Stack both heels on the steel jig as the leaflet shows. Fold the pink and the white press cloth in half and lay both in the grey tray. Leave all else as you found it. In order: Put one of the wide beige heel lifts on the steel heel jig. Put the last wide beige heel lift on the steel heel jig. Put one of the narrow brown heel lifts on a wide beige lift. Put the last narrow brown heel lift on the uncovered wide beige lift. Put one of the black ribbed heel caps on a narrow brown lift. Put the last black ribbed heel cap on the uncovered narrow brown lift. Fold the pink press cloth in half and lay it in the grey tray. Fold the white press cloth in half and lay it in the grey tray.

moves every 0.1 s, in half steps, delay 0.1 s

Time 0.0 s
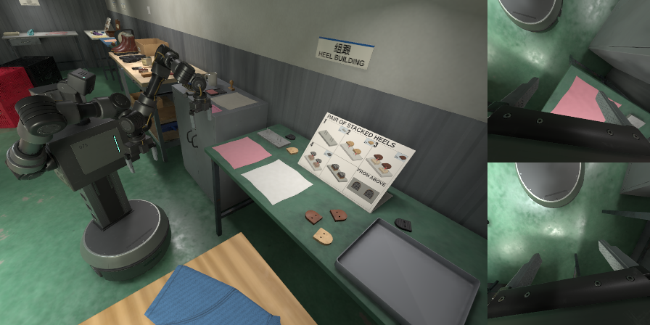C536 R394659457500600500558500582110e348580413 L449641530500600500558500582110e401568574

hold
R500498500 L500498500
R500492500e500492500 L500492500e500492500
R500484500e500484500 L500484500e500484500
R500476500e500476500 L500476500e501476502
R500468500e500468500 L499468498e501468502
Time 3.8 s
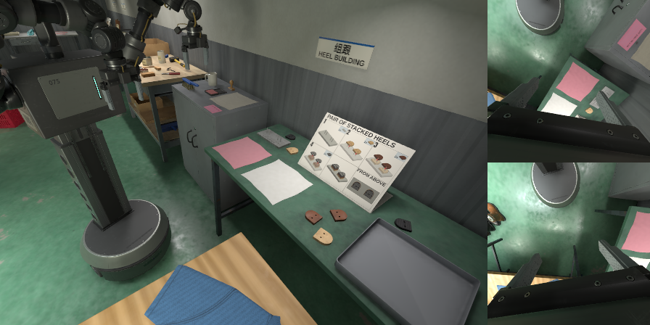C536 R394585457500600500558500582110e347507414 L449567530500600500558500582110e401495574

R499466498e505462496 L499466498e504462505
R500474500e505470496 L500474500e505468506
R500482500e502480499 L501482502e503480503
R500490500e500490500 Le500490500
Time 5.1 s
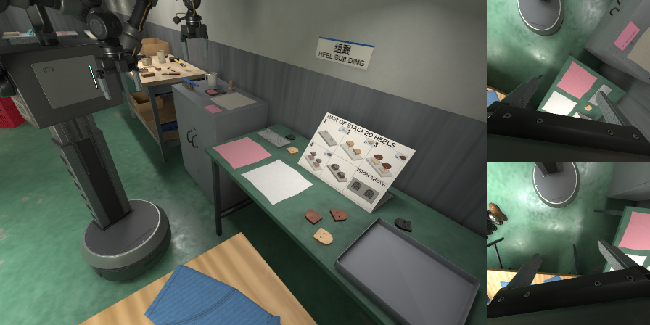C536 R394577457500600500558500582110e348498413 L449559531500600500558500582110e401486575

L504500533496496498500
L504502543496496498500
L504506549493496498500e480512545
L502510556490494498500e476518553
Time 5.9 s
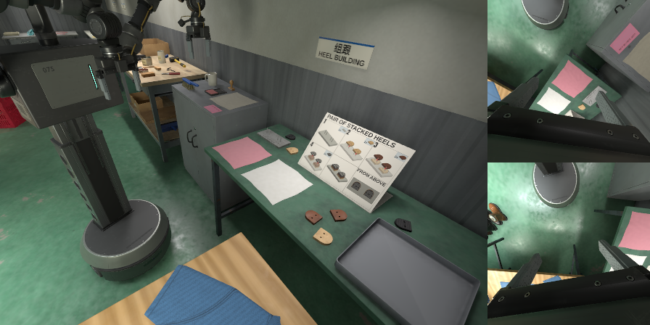C536 R394577457500600500558500582110e348498413 L451562550503599490552507585110e395493593

L492548563487498500500e479556572
L488558559484500500500e480564570
L485566548484502503500e485570567
L484574537484504503500e492578563
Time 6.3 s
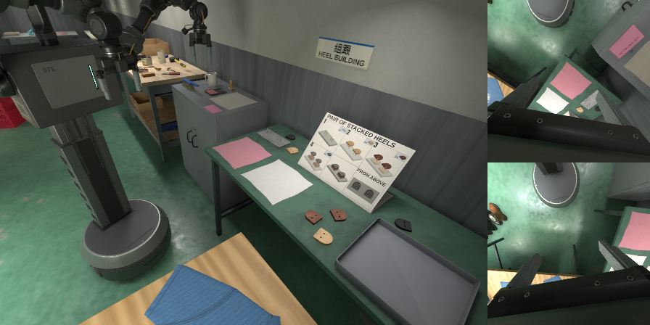C536 R394577457500600500558500582110e348498413 L449574564503597477551518584110e390509612

L485582523483508504500e498586558
L485586507483512504500e503588552
L484592493483516504500e514596543
L483592476484522503500e523600535
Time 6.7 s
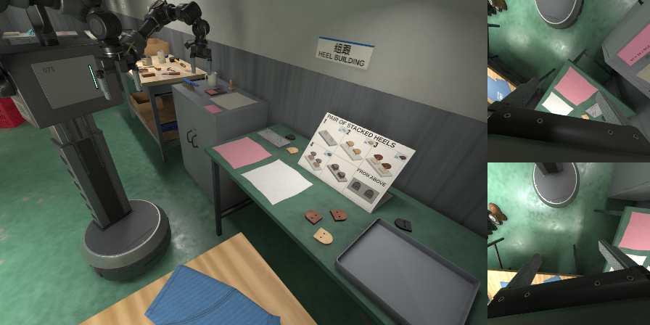C536 R394577457500600500558500582110e348498413 L446590569499594466555529578110e390523621

L480590460483526501500e531596522
L481584446484528500500e537592511
L481578436487532500500e547590503
L480570426487536497500e555584488
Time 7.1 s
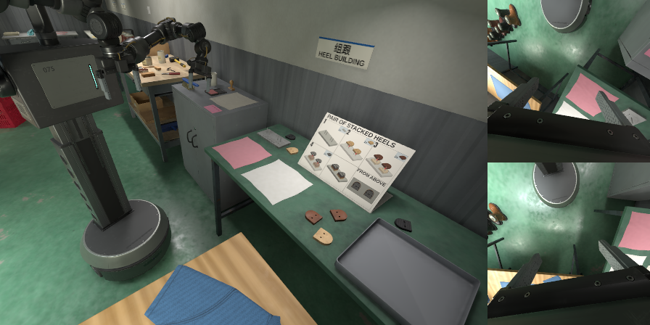C536 R394577457500600500558500582110e348498413 L442609561490589455567539563110e396544627

L481562420489540496500e562572478
L481552417492542494500e567558468
L481544420494544492500e569546461
L481534423496544488500
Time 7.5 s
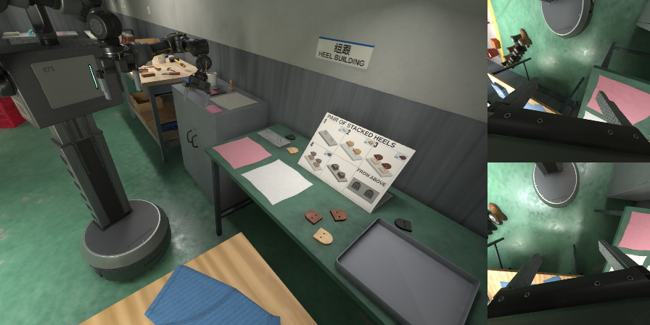C536 R394577457500600500558500582110e348498413 L438624542478585453585541534110e413562620

L481526430499544486500
Re500498500 L483522439500544484500e563508448
L487516446502544483500e559494446
Re503498497 L492512449505548478500e563476438
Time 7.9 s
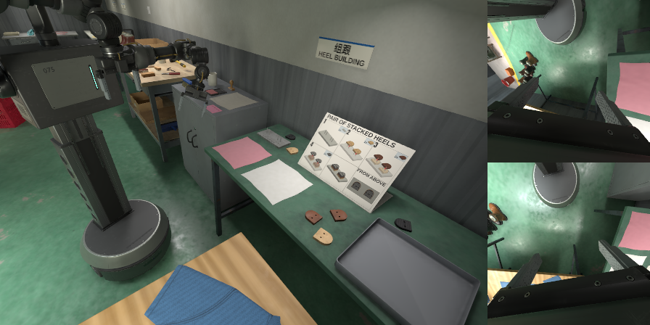C536 R394577457500600500558500582110e348498413 L434629529472587459594533507110e425565610

L494508458508546478500e556468439
L500502474509538480500e541464446
L505498483512536480500e539460450
L506496492512534480500e531452449
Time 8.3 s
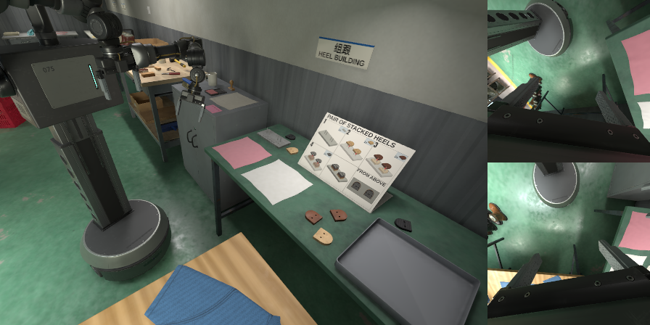C536 R394577457500600500558500582110e348498413 L433630521476593473596518477110e436557597

L510494500512530480500e521452459
L515490503513528481500e518450462
L515488506513524481500e513452466
L516486510512522483500e507456471
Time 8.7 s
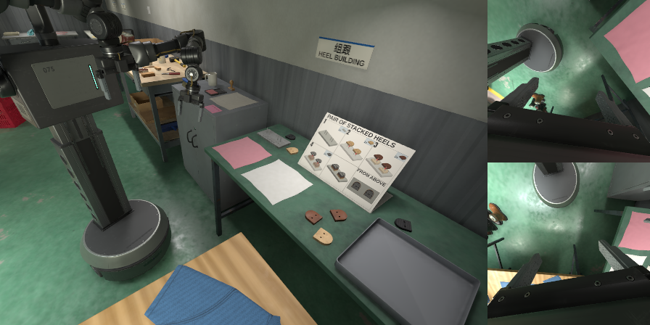C536 R394577457500600500558500582110e348498413 L436629521484597485591509459110e439549591

L517486512511518486500e504458476
L516488513511516488500e503460475
L516488513511512488500e501462479
L512488511508510488500e499470486
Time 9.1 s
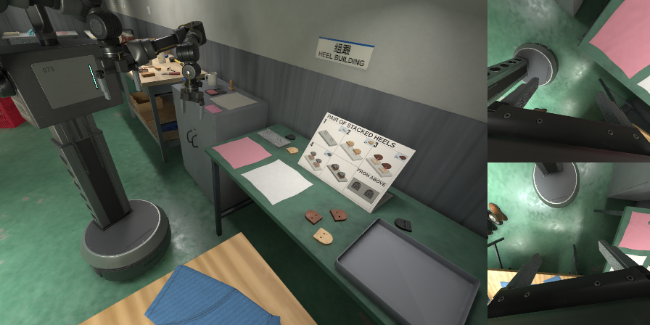C536 R394577457500600500558500582110e348498413 L439627523493600494585503447110e440540585

L510490510506508492500e498478491
L506494508505506496500e498484491
L504496505503502497500
hold
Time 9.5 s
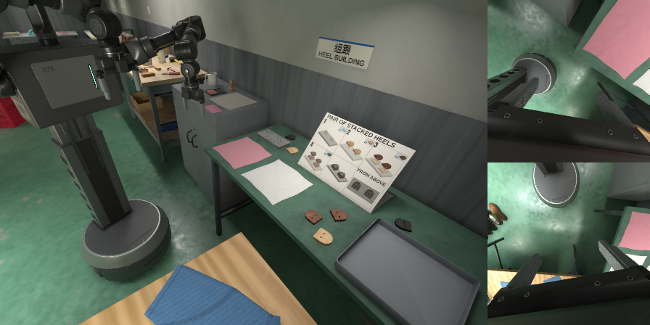C536 R394577457500600500558500582110e348498413 L441625526499600499581501442110e439535583

hold
hold
B500500494
B500500486
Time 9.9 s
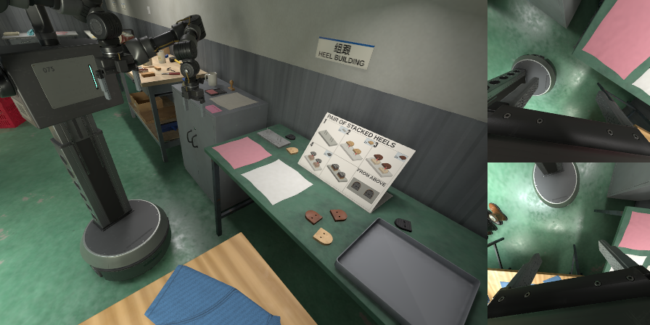C536 R394577457500600500558500581110e348498413 L442625525500600500581500441110e440535582

B500500482
L500498497
B504500499
B510500505
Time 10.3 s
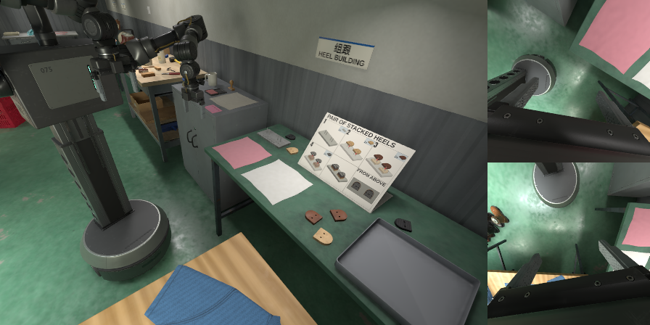C536 R393577453500600501561499579110e345498412 L443624520500600500579500439110e442535578

B518500509
L504504499500502500500 B525500513
B532501516
B538501519
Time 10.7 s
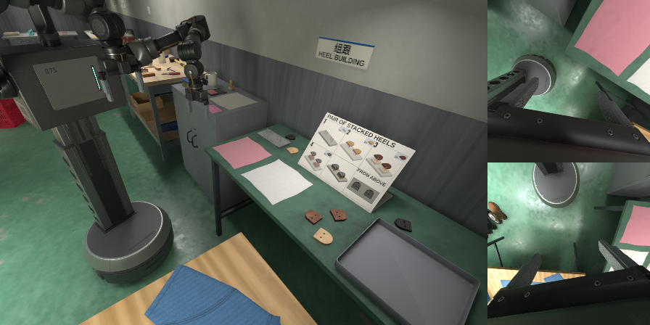C536 R401577451500600500558500581110e353498408 L449624520500600500580500441110e446535577

L502500499 B544501521
R501500502 L501500502 B550501523
B555501526
B559502528
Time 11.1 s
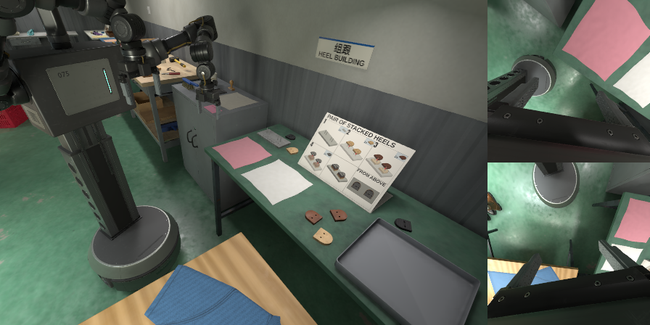C536 R420577446500600500553500585110e374498400 L463624517500600500584500446110e456535575

B564502531
B567502531
L501500502500498500500 B569502533
B570502534
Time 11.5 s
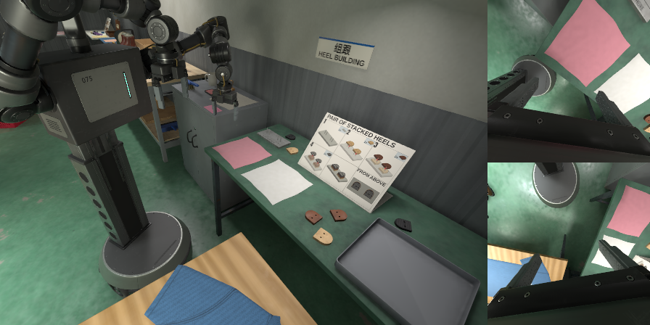C536 R448577441500600500544500590110e405498391 L484625516500600500589500454110e471535572

L498500501 B572502534
B572502535
B570502534
B569502533
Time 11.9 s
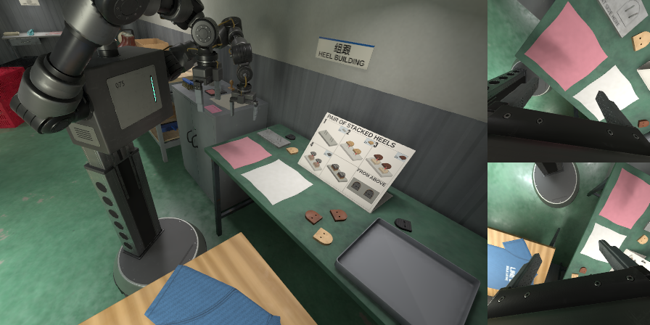C536 R484577438500600500534500594110e451498384 L511625517500600500594500466110e492535572

B567502533
B564502531
B561502529
B557502527
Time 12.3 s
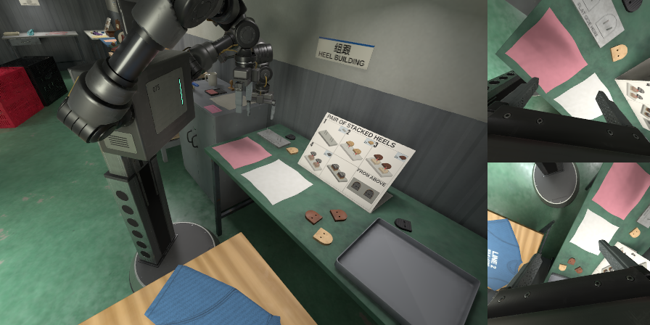C536 R512577439500600500524500597110e484498382 L531625521500600500597500475110e508535573

B552502524
B545501520
B540501518
L497498497 B533501516
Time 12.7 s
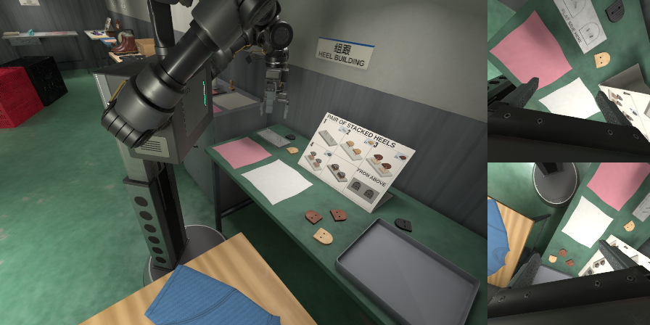C536 R532577442500600500518500598110e508498382 L546625524500600500598500482110e519535575

B527501513
B519501507
L496498501 B512501504
B505501503
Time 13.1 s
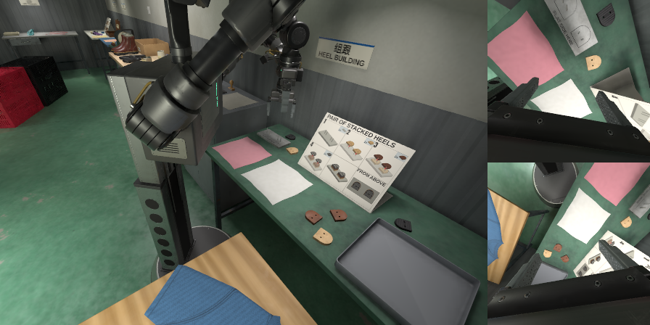C536 R541577443500600500515500599110e518498383 L553625526500600500599500485110e524535575

B500501506
B499501514
B500501524
B500501532
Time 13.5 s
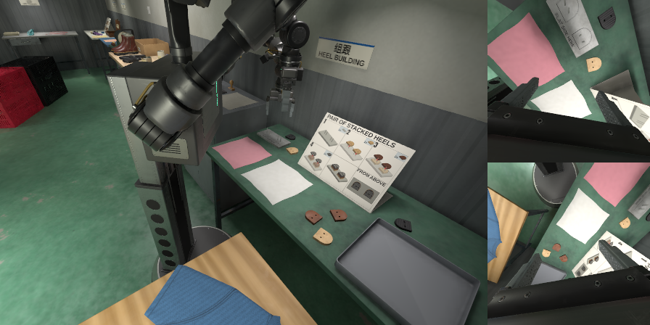C536 R540577446500600501511499599110e521498386 L549624529500600500599500488110e520535578

L503502503 B500501539
L500500503 B500501546
B500501553
B499501561
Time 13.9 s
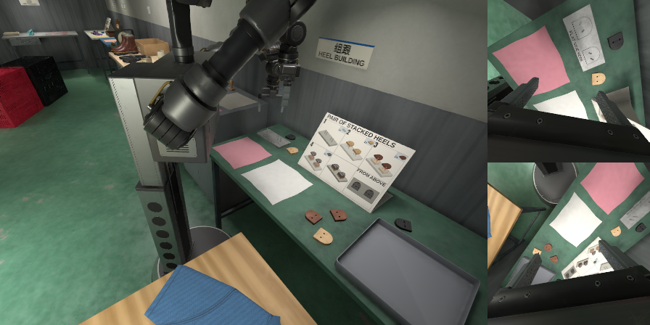C536 R540577457500600500500500600110e526498393 L539625541500600500600500500110e506535585

B499501567
R498500504 L498500501 B500501572
L498500501 B500501576
B499501578
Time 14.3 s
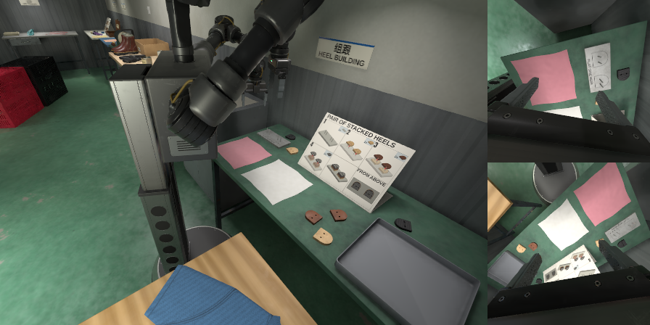C536 R534577477500600500479500598110e534498411 L516625558500600500598500520110e477535594

B499501579
L497498497 B499501582
B499501582
B499501582
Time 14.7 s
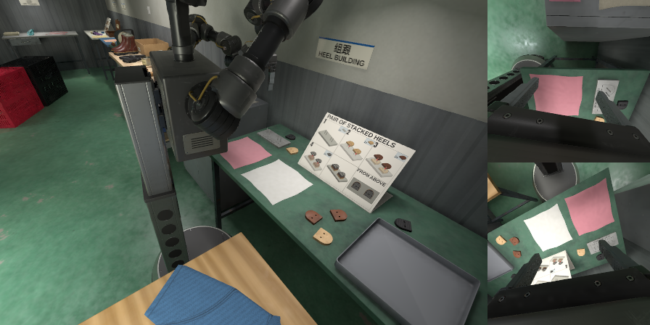C536 R523577498500600500456500590110e539498433 L485625572500600500590500543110e439535598

B500501580
B500501576
B499501573
B499501568
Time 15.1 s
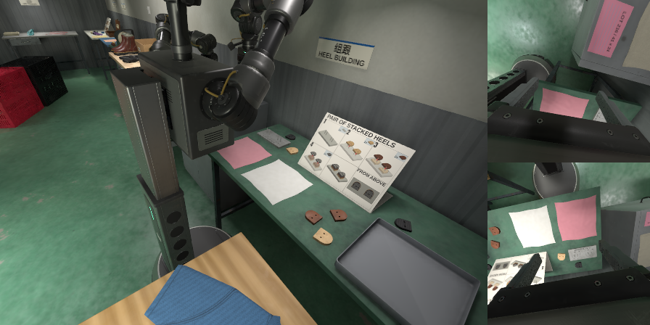C536 R505577517500600500434500575110e537498461 L450625579500600500576500565110e393535589

B499501563
B499501556
R502500499 B499501549
B499501543
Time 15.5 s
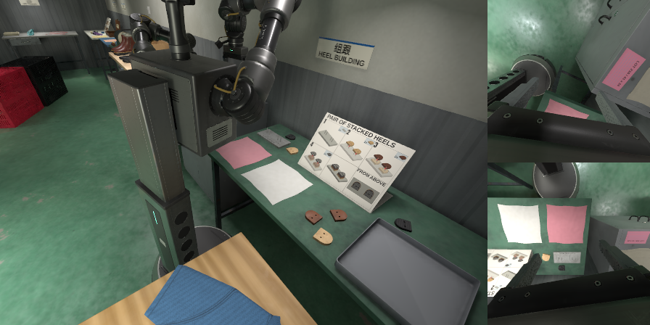C536 R493577525500600500423500564110e533498474 L428625578500600500564500577110e373535581

R503500497 B499501534
R503498497 L503498500 B499501526
B499501518
R504500499 L504500499 B499501508
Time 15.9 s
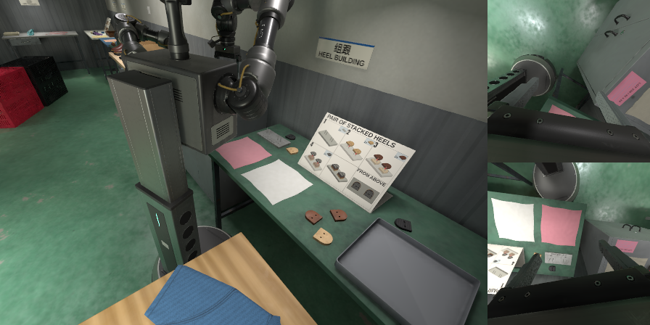C536 R484577529500600500417500556110e529498483 L415625575500600500557500583110e358535572

hold
hold
hold
hold
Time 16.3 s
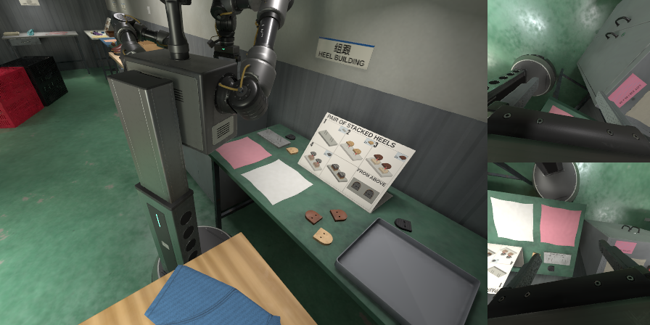C536 R484577529500600500417500556110e529498484 L414625575500600500556500583110e357535571

hold
R518510500500510500472e512500496 B500500500
R542524501500522500500e529500492
R569538503500536500500e552514494
